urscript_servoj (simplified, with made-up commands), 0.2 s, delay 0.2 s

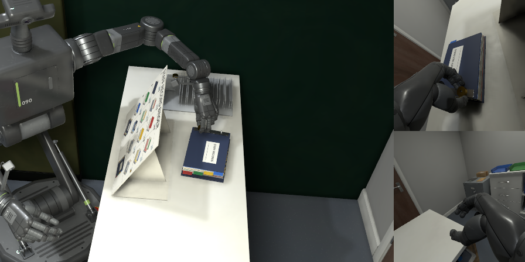R joints 95 67 -99 112 14 -24 133, 588 -207 201, 46 71 -53, 89 -35 29, 35, tips 15 22 124, 24 72 125, 7 72 125, -10 40 66, -21 39 60. L joints -46 75 49 106 89 -54 -15, 389 499 57, 0 0 -100, -96 27 0, 21, tips 15 -28 124, 24 -64 125, 6 -63 125, -10 -40 66, -21 -39 60. Torso joints 234. Base. Camera 1427 -524 1383, -53 51 -68, 63 77 9
right: servoj([1.6617, 1.1730, -1.7215, 1.9606, 0.2415, -0.4194, 2.3165])
right: rq_move(162)
right: set_thumb([0.015, 0.022, 0.124])
right: set_index([0.024, 0.072, 0.125])
right: set_middle([0.007, 0.072, 0.125])
right: set_ring([-0.010, 0.040, 0.066])
right: set_little([-0.021, 0.039, 0.060])
left: servoj([-0.7944, 1.3038, 0.8620, 1.8439, 1.5558, -0.9444, -0.2605])
left: rq_move(200)
left: set_thumb([0.015, -0.028, 0.124])
left: set_index([0.024, -0.064, 0.125])
left: set_middle([0.006, -0.063, 0.125])
left: set_ring([-0.010, -0.040, 0.066])
left: set_little([-0.021, -0.039, 0.060])
set_torso([0.234])
set_base([0.000, 0.000, 0.0000])

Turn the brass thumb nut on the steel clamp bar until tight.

right: set_index([0.023, 0.072, 0.125])
right: set_ring([-0.010, 0.041, 0.065])
left: servoj([-0.7073, 1.4172, 0.7361, 1.6348, 1.9633, -1.0705, -0.9229])
left: rq_move(254)
left: set_thumb([0.017, -0.053, 0.116])
left: set_index([0.022, -0.052, 0.121])
left: set_middle([0.005, -0.052, 0.120])
left: set_ring([-0.010, -0.040, 0.061])
left: set_little([-0.021, -0.039, 0.057])
